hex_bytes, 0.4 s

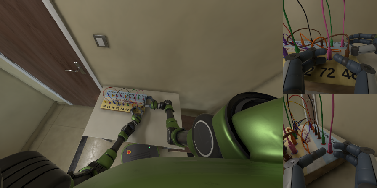R 30 836 466, -77 14 62, 61 -10 79, 16, tips 0 -17 130, 12 16 131, -12 15 131. L -39 835 380, 4 4 100, 99 11 -4, 15, tips 0 17 130, 12 -16 131, -12 -15 130. Base. Camera 894, 0 84 54, 100 0 0

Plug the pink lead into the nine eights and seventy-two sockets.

8377F763D7CC7EE812E248008008008007E67FA8008008008917EB56D7EB72F802E2580080080080081C800800800800800800800
